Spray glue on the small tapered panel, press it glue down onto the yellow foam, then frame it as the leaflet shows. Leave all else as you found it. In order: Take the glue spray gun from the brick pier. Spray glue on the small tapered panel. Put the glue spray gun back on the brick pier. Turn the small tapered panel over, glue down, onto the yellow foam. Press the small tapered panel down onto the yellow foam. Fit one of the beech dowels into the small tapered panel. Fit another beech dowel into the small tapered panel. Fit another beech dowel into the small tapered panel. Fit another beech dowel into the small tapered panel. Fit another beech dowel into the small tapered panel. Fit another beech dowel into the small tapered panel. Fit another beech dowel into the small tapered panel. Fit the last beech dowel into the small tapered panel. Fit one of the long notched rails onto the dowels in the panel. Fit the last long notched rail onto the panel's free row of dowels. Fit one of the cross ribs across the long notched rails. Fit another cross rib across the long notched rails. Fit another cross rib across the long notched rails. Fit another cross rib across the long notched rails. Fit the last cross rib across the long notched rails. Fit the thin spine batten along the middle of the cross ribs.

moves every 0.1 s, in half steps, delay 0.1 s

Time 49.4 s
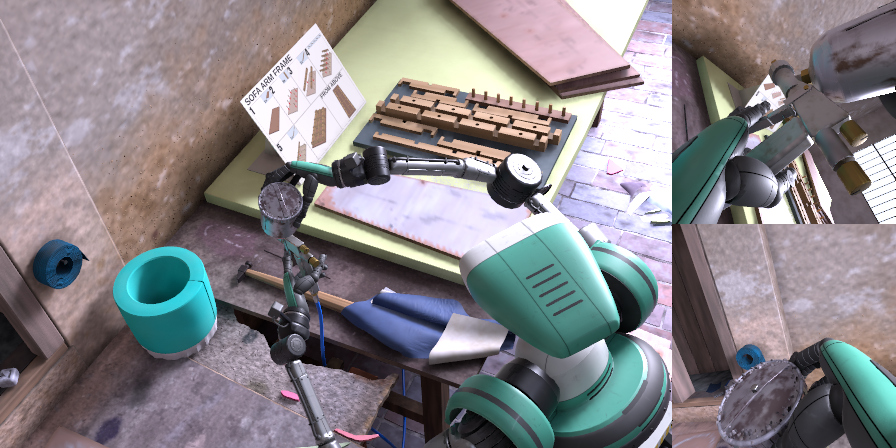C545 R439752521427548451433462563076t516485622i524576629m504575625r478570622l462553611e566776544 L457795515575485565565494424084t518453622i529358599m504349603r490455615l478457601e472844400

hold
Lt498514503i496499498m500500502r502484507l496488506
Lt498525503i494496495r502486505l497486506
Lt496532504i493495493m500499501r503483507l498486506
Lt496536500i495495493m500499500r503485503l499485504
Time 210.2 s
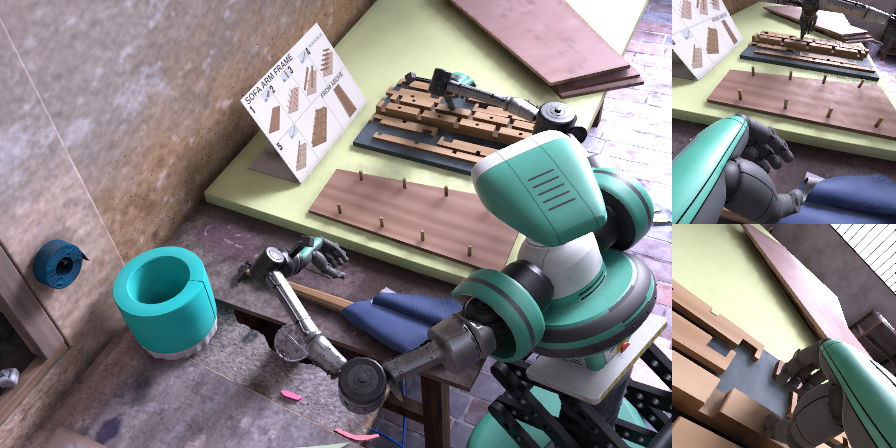C545 R553832698511598518548479585034t515523624i521572625m504573625r488573621l473575609e604800617 L465818528566575495495498400031t515476624i522430626m504430625r487429621l473428609e475806440

R509502516t500498501
R511502517
R508504513t501501500
hold
R500498500t501501500
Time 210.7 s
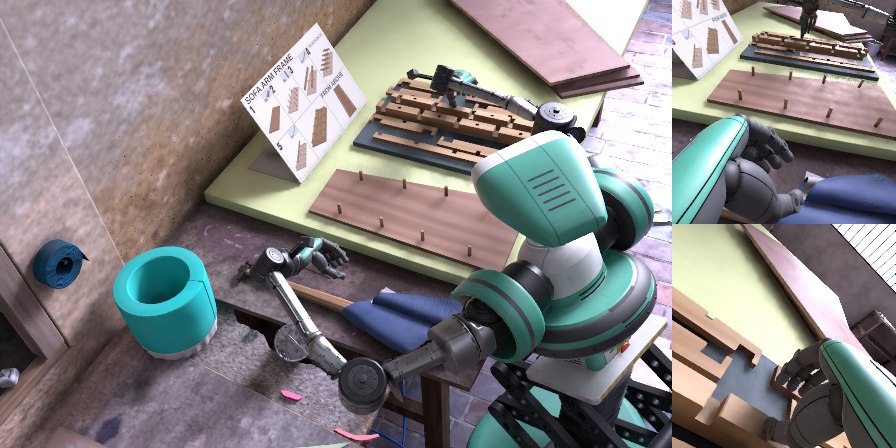C545 R555832701511598518548480585037t515521625i521572625m504573625r488573621l473575609e603800617 L465819528566575495495498400031t515476624i522430626m504430625r487429621l473428609e475806440

R499488497
R499474497503502499500t501501500e497482497
R501464498
R501470498t500501500
hold
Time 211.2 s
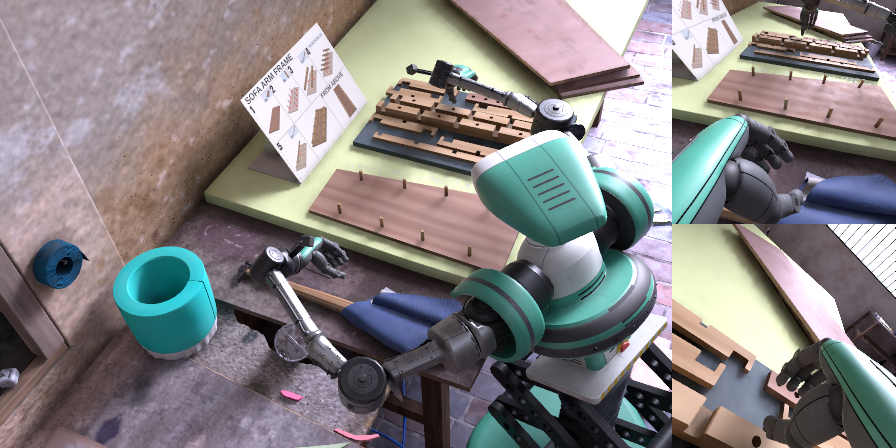C545 R555826700511598518549478585036t515521625i521572625m504573625r488573621l473575609e603797616 L465818528566575495495498400031t515476624i522430626m504430625r487429621l473428609e475806440

hold
hold
R495506490
R489516482
R493524485
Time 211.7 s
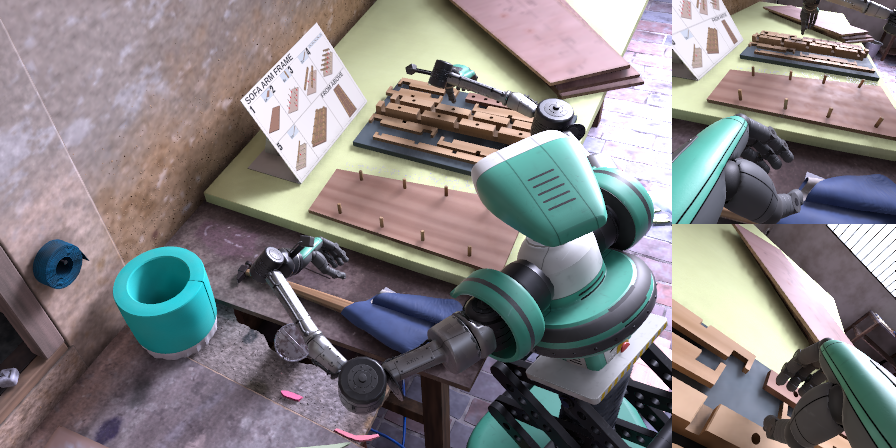C545 R554828698511598518549478585036t515522625i521572625m504573625r488573621l473575609e603798616 L465818528566575495495498400031t515476624i522430626m504430625r487429621l473428609e475806440

R498526495
R500522500
R500516500
R504508506
R508506513
